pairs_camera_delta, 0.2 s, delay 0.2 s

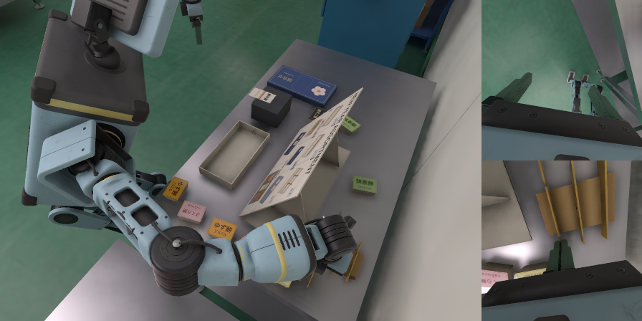R 201 268 789, 5 54 84, 86 41 -32, 2. L -168 -488 1157, 0 60 80, 24 78 -58, 110. Base. Camera 1677, 0 -60 -80

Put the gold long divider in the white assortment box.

R: position x=+0 y=-7 z=-10 grip=-2 | L: position x=+0 y=+0 z=+0 | base forward=+0 left=+0 turn_left=+0.0
